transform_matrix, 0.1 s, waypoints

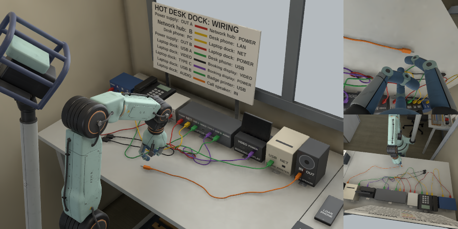R 379 76 62, 0 22 -98, -7 97 22, 28, tips 0 29 102, 16 9 146, -17 10 146. Base. Camera -504 -883 1179, 59 56 -58, 65 -76 -7
matrix: -0.998 -0.066 -0.005 0.379 -0.065 0.973 0.220 0.076 -0.010 0.219 -0.976 0.062; gripper: 0.028; thumb: 0.000 0.029 0.102; index: 0.016 0.009 0.146; middle: -0.017 0.010 0.146
base: 0.000 0.000 0.000

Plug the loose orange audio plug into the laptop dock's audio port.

matrix: -0.997 -0.071 -0.006 0.377 -0.071 0.973 0.220 0.077 -0.010 0.220 -0.976 0.053; thumb: 0.000 0.029 0.103
base: 0.000 -0.001 0.000
